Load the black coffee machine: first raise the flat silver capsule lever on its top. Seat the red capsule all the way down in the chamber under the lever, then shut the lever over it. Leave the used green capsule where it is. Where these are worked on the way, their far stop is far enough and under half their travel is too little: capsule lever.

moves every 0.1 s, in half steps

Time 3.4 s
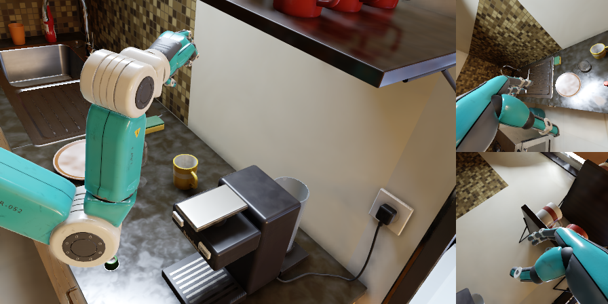C535 R489554378527567569524426563045t510504582i516558583m504559583r493526544l485526539e465594334 L402551432500600500487500401063t510508581i514431582m503430583r492430580l481431568e358541390

R494518497e501520499 L494520497e510530502
R494526497e503528497 L496528496e510538502
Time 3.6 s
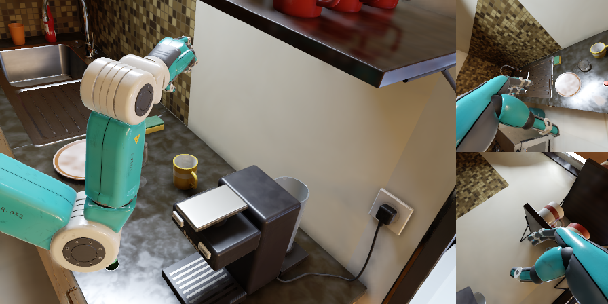C535 R489557378527567569524426563045t510504582i516558583m504559583r493526544l485526539e465596334 L402554433500600500487500401063t510508581i514431582m503430583r492430580l481431568e359544390

R497534497e501536499 L496536496e508544500
R497542497e500544500 L496544496e507550502
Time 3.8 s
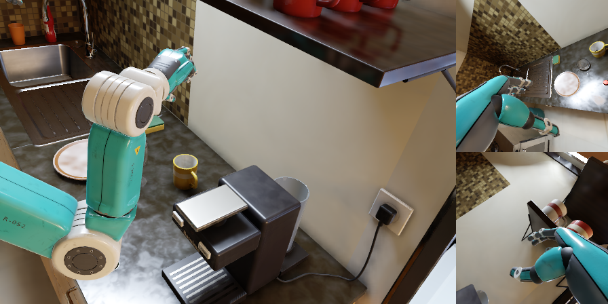C535 R489561378527567569524426563045t510504582i516558583m504559583r493526544l485526539e465600334 L402558432500600500487500401063t510508581i514431582m503430583r492430580l481431568e359549391

R497548497e497548500 L496550496e506554503
R497552497e493552498 L496552496e504556504
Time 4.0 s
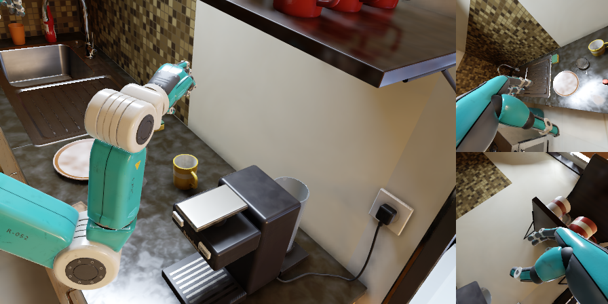C535 R489566378527567569524426563045t510504582i516558583m504559583r493526544l485526539e465605333 L402564432500600500487500401063t510508581i514431582m503430583r492430580l481431568e359554391

R497546497e496546498 L494546497e506552503
R494540497e500542500 L496542496e507546502
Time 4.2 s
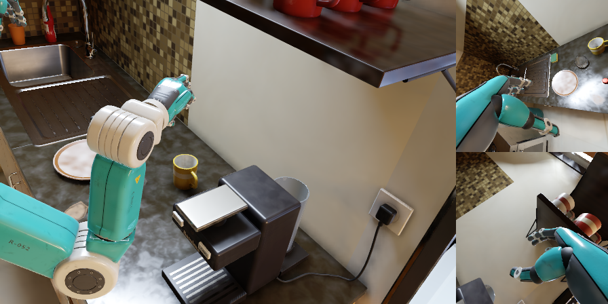C535 R489571378527567569524426563045t510504582i516558583m504559583r493526544l485526539e464610333 L402569433500600500487500401063t510508581i514431582m503430583r492430580l481431568e359560392

R496538496e503540500 L496540496e506544500
R497540497e503542500 L496542496e506546500
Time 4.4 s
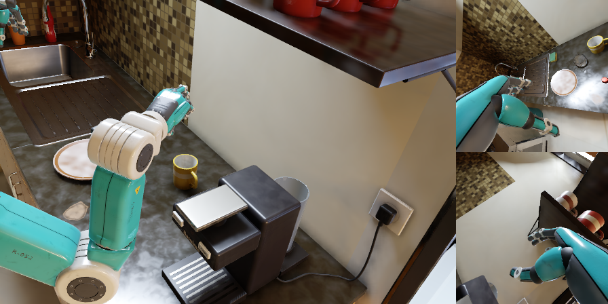C535 R489576378527567569524426563045t510504582i516558583m504559583r493526544l485526539e465614333 L402573433500600500487500401063t510508581i514431582m503430583r492430580l481431568e359565392

R497542497e500544500 L496542496e507546502
R496540498e500542500 L496540496e507544502
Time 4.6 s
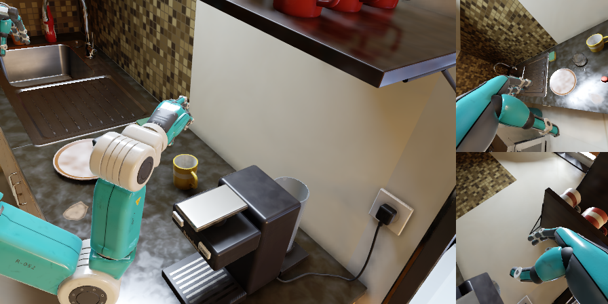C535 R489580378527567569524426563045t510504582i516558583m504559583r493526544l485526539e465619333 L402578432500600500487500401063t510508581i514431582m503430583r492430580l481431568e360570392

R496540498e500542500 L496542496e506544500
R497540497e501542501 L497542497e506546500
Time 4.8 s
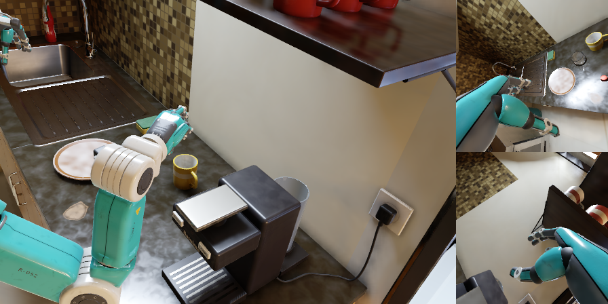C535 R489585378527567569524426563045t510504582i516558583m504559583r493526544l485526539e465624333 L402583432500600500487500401063t510508581i514431582m503430583r492430580l481431568e360575392

R497542497e500544500 L496544498e507548502
R497540497e500542500 L496542496e507546502
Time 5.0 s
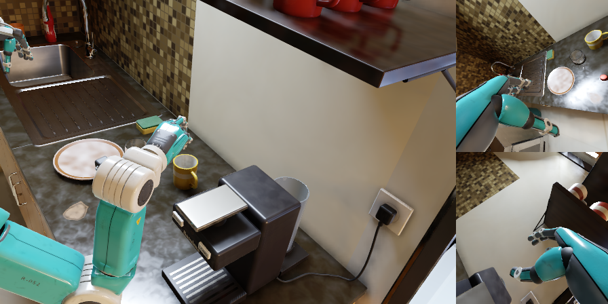C535 R489590378527567569524426563045t510504582i516558583m504559583r493526544l485526539e465628333 L402587433500600500487500401063t510508581i514431582m503430583r492430580l481431568e360580393

R497538497e501540501 L496540496e506544500
R496538496e501540501 L496538496e506542500
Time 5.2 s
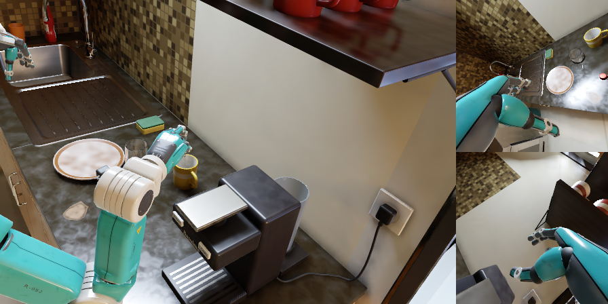C535 R489594378527567569524426563045t510504582i516558583m504559583r493526544l485526539e465632333 L402591433500600500487500401063t510508581i514431582m503430583r492430580l481431568e360585393

R494542497e500542500 L496542496e504544502
R496542498e501542501 L497542497e506544500
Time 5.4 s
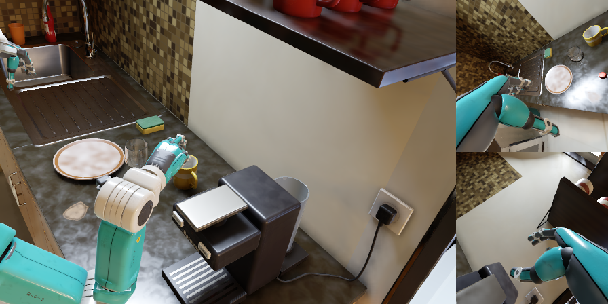C535 R489597378527567569524426563045t510504582i516558583m504559583r493526544l485526539e465637333 L402595432500600500487500401063t510508581i514431582m503430583r492430580l481431568e360589393

R497542497e501542501 L497544497e507546502
R497542497e501544501 L496544496e506548503
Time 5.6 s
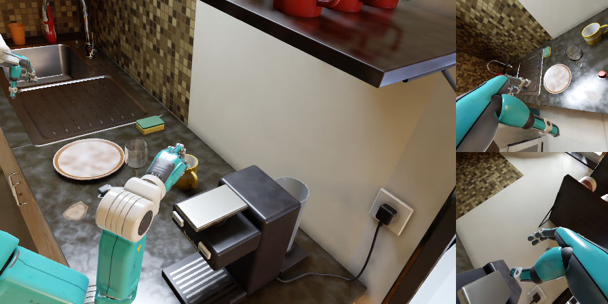C535 R489602378527567569524426563045t510504582i516558583m504559583r493526544l485526539e465642333 L402600433500600500487500401063t510508581i514431582m503430583r492430580l481431568e361594393

R497542497e501544501 L496544496e506548503
R497542497e501544501 L494542497e507548502
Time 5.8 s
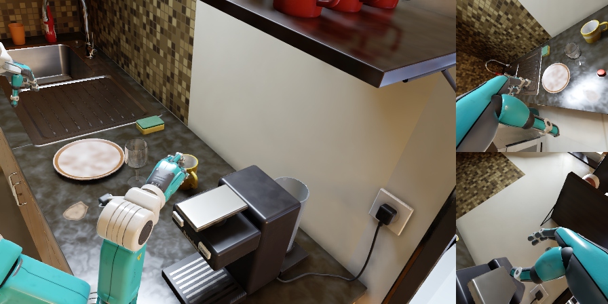C535 R489608378527567569524426563045t510504582i516558583m504559583r493526544l485526539e465646333 L402605432500600500487500401063t510508581i514431582m503430583r492430580l481431568e361600394

R497544497e500544500 L497544497e506548503
R497542497e500544500 L497544497e506546503
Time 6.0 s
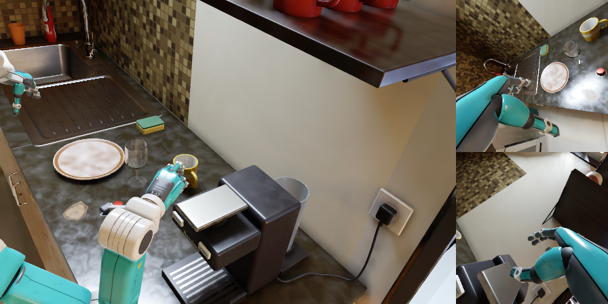C535 R489613378527567569524426563045t510504582i516558583m504559583r493526544l485526539e465651333 L402610433500600500487500401063t510508581i514431582m503430583r492430580l481431568e361605394

R497542497e500542503 L496544496e506546503
R497540497e501542501 L496542496e506546503
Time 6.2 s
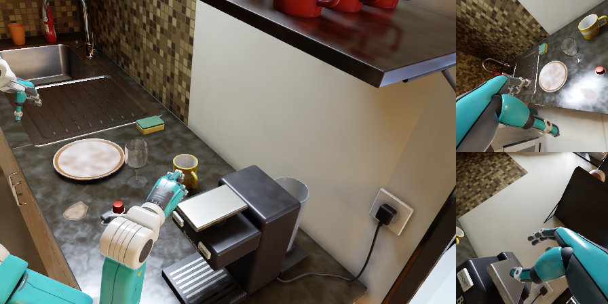C535 R489617378527567569524426563045t510504582i516558583m504559583r493526544l485526539e465656333 L402615432500600500487500401063t510508581i514431582m503430583r492430580l481431568e361610395

R496538498e501540501 L497540497e507544502
R497538497e501540501 L497538497e507544502
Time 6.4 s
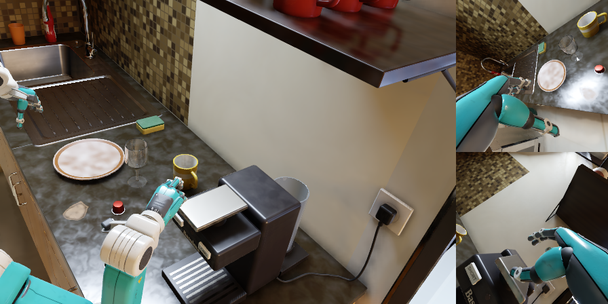C535 R489621378527567569524426563045t510504582i516558583m504559583r493526544l485526539e465660333 L402619432500600500487500401063t510508581i514431582m503430583r492430580l481431568e361615395

R497538497e501540501 L496540496e506544503
R497538497e503540500 L496538496e507544502
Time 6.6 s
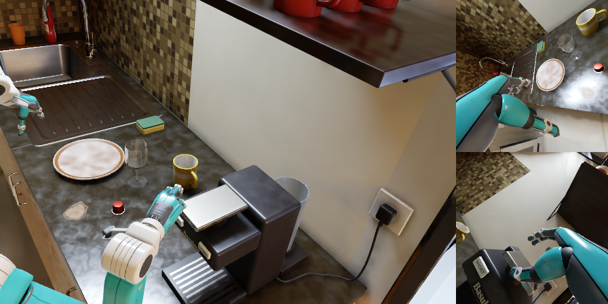C535 R489626378527567569524426563045t510504582i516558583m504559583r493526544l485526539e465664333 L402623432500600500487500401063t510508581i514431582m503430583r492430580l481431568e362619395

R497532497e507536502 L496532496e508540500
R497524497e507528502 L497526497e510532499
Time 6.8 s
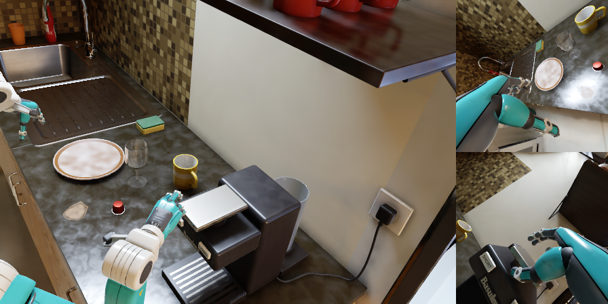C535 R489629378527567569524426563045t510504582i516558583m504559583r493526544l485526539e466668333 L402627432500600500486500401063t510508581i514431582m503430583r492430580l481431568e362624395

R497516497e504520502 L497518497e508522500
R497510497e500512500 Le506514497
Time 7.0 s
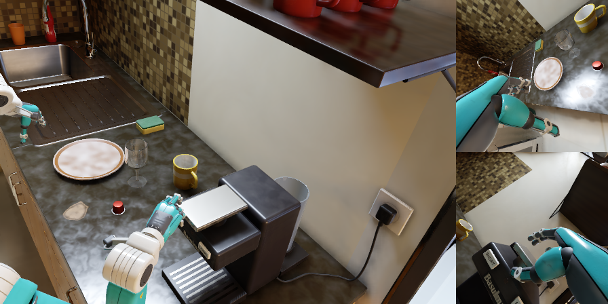C535 R489630378527567569524426563045t510504582i516558583m504559583r493526544l485526539e466670334 L402628432500600500487500401063t510508581i514431582m503430583r492430580l481431568e363626395

L496502496
hold
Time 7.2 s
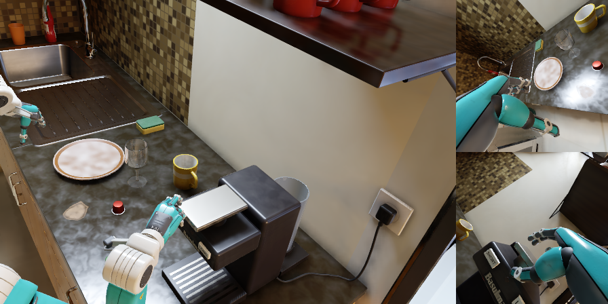C535 R489631378527567569524426563045t510504582i516558583m504559583r493526544l485526539e466671333 L402628432500600500487500401063t510508581i514431582m503430583r492430580l481431568e363627395

hold
hold
R514502509
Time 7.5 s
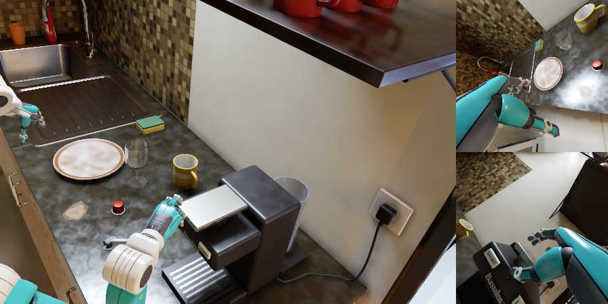C535 R489631378527567569524426563045t510504582i516558583m504559583r493526544l485526539e466671333 L402628432500600500487500401063t510508581i514431582m503430583r492430580l481431568e363627395

R531504523
R540504529
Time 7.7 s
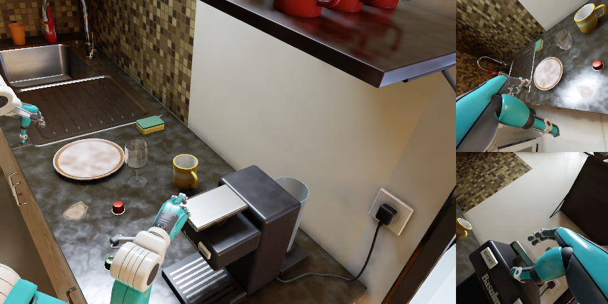C535 R492631380527567569524426563045t510504582i516558583m504559583r493526544l485526539e467670334 L402628432500600500487500401063t510508581i514431582m503430583r492430580l481431568e363627395

R538500527
R530484521
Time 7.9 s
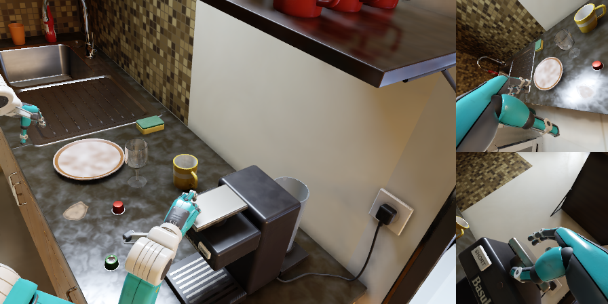C535 R497632383526567569524426563045t510504582i516558583m504559583r493526544l485526539e468669334 L402628432500600500487500401063t510508581i514431582m503430583r492430580l481431568e363627395

R520462517
R512442511t499501500
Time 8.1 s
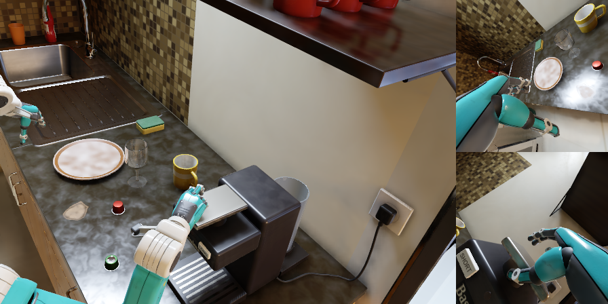C535 R499628385527567569524426563050t513499582i516558583m504559583r493526544l485526539e470665335 L402628432500600500487500401063t510508581i514431582m503430583r492430580l481431568e363627395

R514432509t496505501
R518428514t496506500
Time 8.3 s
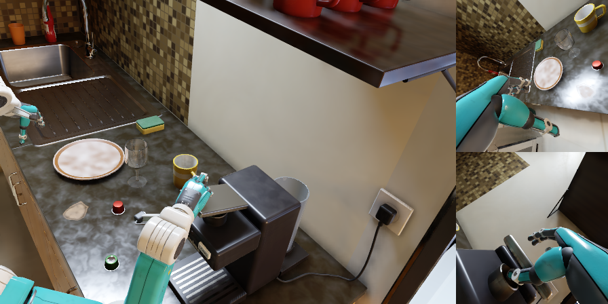C535 R501621386527567569524426563048t512501582i516558583m504559583r493526544l485526539e473658335 L402628432500600500487500401063t510508581i514431582m503430583r492430580l481431568e363627395

R520428517t497505500
R526434522t498504500
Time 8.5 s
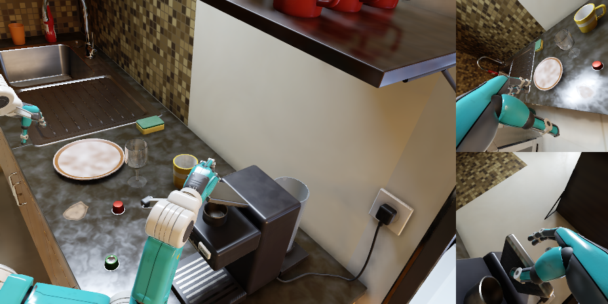C535 R504614388526567569524426563045t510504582i516558583m504559583r493526544l485526539e476650334 L403628432500600500487500401063t510508581i514431582m503430583r492430580l481431568e363627395

R531440526
R537448529
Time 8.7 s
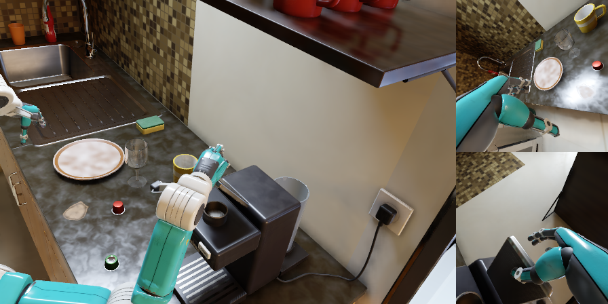C535 R507607392526567569524426563045t509504582i516558583m504559583r493526544l485526539e477640332 L402628432500600500487500401063t510508581i514431582m503430583r492430580l481431568e363627395

R541458530
R541470527
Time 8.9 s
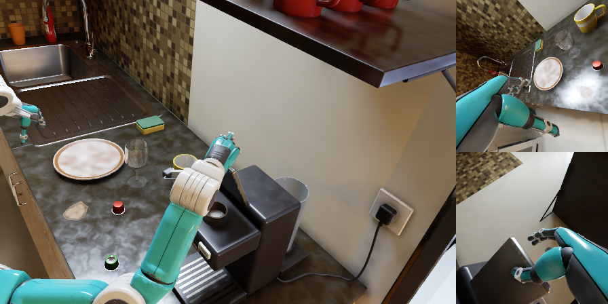C535 R512603395526567569524426563044t509504582i516558583m504559583r493526544l485526539e476630330 L402628432500600500487500401063t510508581i514431582m503430583r492430580l481431568e363627396

R534478523
R518488514
